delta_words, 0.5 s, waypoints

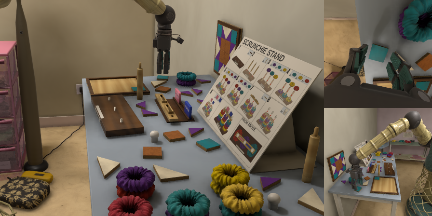R 19 423 1598, 0 100 0, -8 0 -100, 62. Base. Camera 474, 1 36 93, 100 -3 0

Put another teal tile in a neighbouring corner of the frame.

R left 1 down 28 near 1 tipaway 0 B500500500
